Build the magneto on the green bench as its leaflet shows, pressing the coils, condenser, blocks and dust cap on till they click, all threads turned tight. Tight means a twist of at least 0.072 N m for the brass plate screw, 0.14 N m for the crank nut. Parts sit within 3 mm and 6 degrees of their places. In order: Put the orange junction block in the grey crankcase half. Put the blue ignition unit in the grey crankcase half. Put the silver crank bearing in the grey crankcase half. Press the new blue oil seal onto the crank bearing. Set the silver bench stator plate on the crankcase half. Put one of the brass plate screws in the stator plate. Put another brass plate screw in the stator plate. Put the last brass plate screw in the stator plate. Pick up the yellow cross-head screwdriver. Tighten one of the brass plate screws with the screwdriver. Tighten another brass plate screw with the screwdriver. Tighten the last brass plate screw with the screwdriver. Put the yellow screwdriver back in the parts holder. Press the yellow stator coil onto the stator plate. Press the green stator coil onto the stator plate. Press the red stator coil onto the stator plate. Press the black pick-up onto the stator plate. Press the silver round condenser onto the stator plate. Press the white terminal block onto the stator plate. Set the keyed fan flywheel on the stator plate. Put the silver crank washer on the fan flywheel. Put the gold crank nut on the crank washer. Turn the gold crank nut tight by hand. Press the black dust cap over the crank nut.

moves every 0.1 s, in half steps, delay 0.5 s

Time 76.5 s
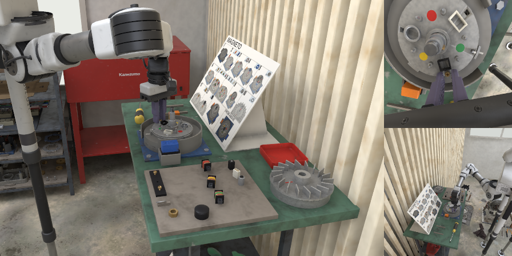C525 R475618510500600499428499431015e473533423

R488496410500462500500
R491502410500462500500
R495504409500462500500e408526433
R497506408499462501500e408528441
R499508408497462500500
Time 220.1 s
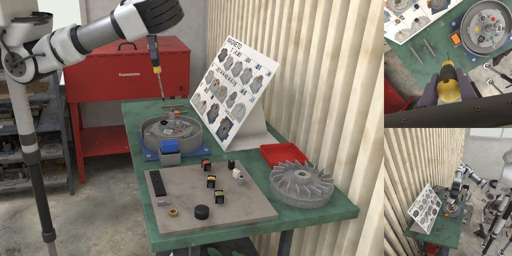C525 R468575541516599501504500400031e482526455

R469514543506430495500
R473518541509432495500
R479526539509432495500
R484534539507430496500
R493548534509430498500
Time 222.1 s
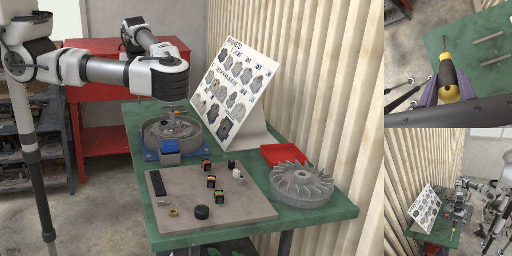C525 R454608550496594535599501511032e486566444

R502558485
R502550490
R500530494497500500500
hold
R501504499
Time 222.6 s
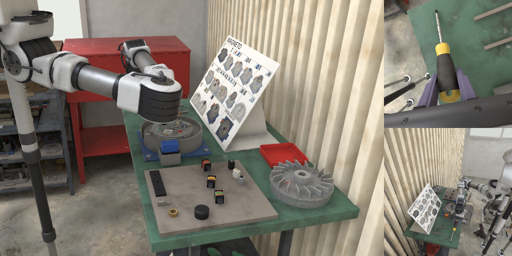C525 R455624541496594534599500511032e481574433

hold
R501504499500500500515
hold
hold
R500504500497500500500
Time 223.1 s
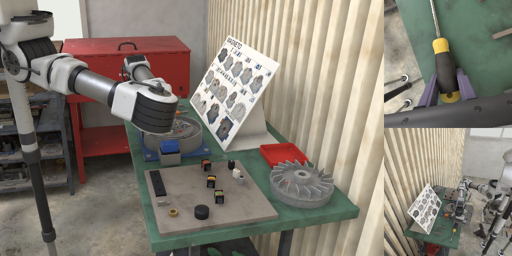C525 R455632539496594534599500511031e480577432

hold
hold
hold
hold
R494478500
R494452497e506480500
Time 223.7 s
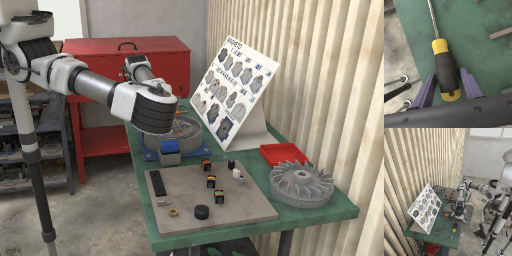C525 R456632539496594534599500511046e480577432

R502434482497492500500e501468486
R506434459494482500500
R511442433493472498500
R515456410493470498495
R520468397492468497500
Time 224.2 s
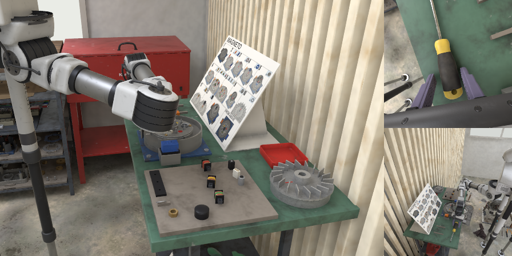C525 R455627539496594533599500512046e480575432

R521476393492468497500e431486411
R525484395492468497495e428494419
R530488394492468497500e425496428
R535492394490468495495e428496436
R537494395490468495500e430496445
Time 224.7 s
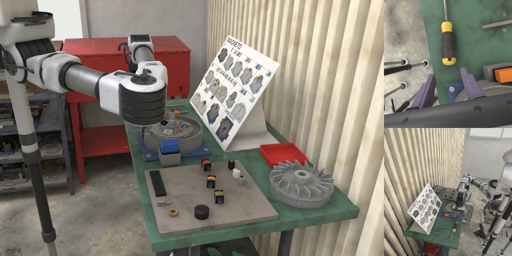C525 R458614521491596526594500534042e472565415

R542498398492468494497e433496453
R548500399492468494500
R553502402492468494500
R558504406492468494500
R563506409493468493500
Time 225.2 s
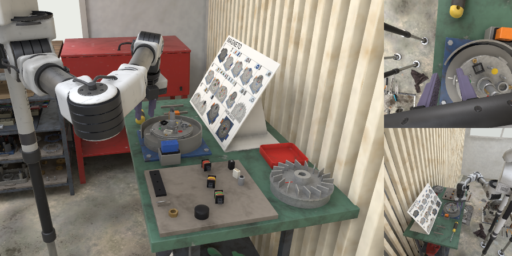C525 R466610493488598516581500559032e453564396

R567508411493468493500
R570508414493468493500
R574510418495468491500
R575514422495466491500
R577518424495466491500
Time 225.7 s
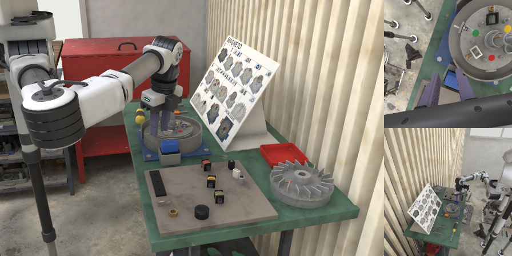C525 R481611469490599508560500580029e439563388

R576522429496468490500e507514505
R572526436498472491500e506518503
R554530453497478494500
R535530470497484494500
R516520488499490496500
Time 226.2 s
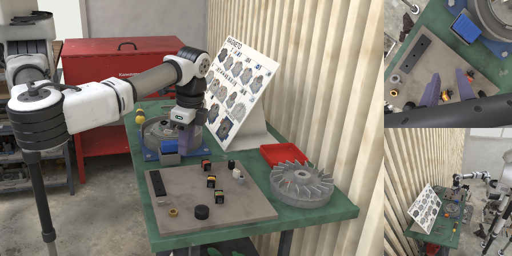C525 R500614447495600501534501594029e436563387

R506506497
hold
hold
R500500500
R500502500
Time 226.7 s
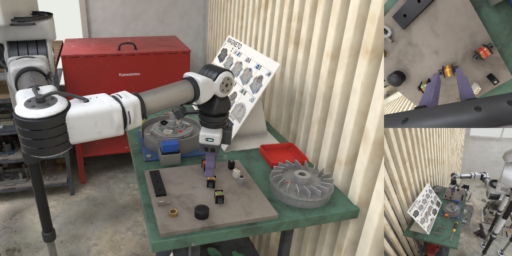C525 R512621437500600500517500599029e437566388

R501510501
R503518503
R501520501
R501520501
R500514500
R500510500
hold
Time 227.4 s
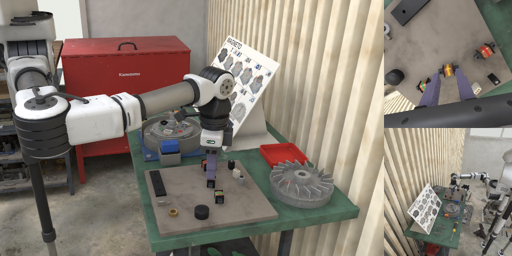C525 R513622437500600500517500599029e437567388

R500502500
R500502500500500500471
hold
hold
hold
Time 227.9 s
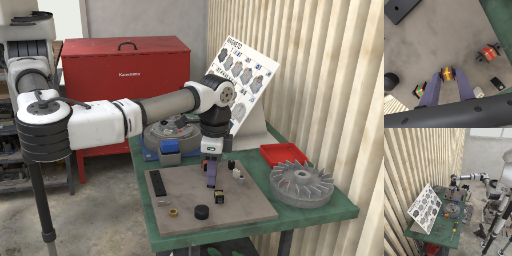C525 R513626437500600500517500599029e437569388

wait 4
R500488500
R499474501500502500500
R495458510500510500500
R494450520500522500500
R490448534500530500500
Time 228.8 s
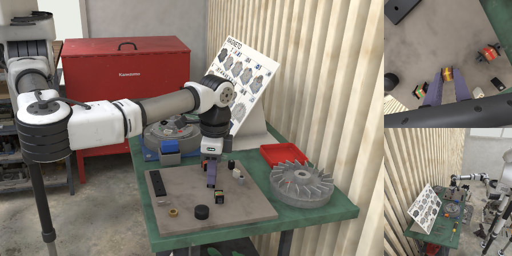C525 R513626437500600500517500599021e437569388

R486452543500536500500
R484456550500536500500
R482458552500536500500
R482462554501538501500
R482466554501538501500
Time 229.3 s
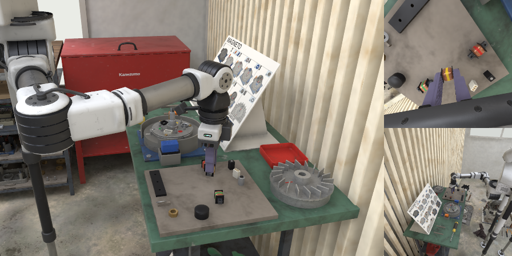C525 R512615441500600499530501595021e438563388

R482468557501538501500
R481468559500538500500e528490515
R481470559500538500500e529488517
R481472559501536499500e526482517
R479476560500536500500e529476520
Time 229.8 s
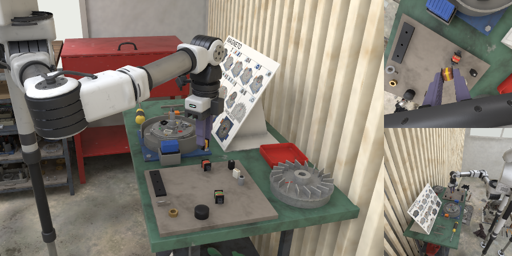C525 R507605454500600499560501580021e444558391

R479478560500538500500e532474525
R481476561501538501500
R479478563501538501500
R479482563500538500500
R479486563500538500500
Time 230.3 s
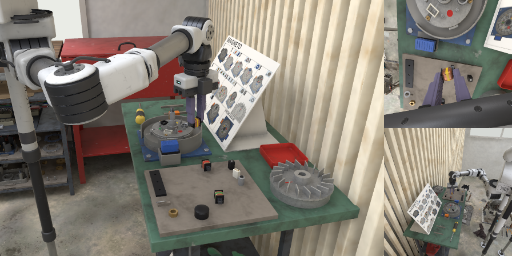C525 R501598469500600499583500556021e452553396

R478488564501536499500
R478492564501536499500
R478498564500538500500
R479508563501538501500
R481520559501538501500
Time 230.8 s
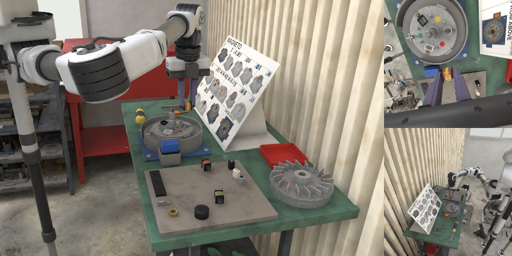C525 R496592486500600499597501524021e460546404

R482534552500536500500
R489550535500532500500
R494562520500526500500
R498560507503516500500
R500550503
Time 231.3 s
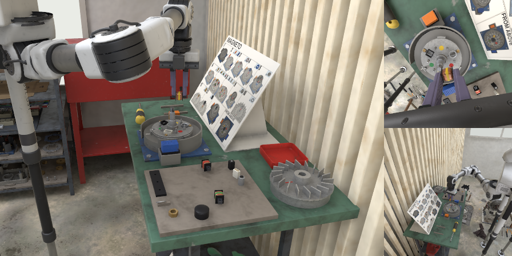C525 R490593502500600499600500490021e469541415

R501528499
hold
hold
hold
R499510501
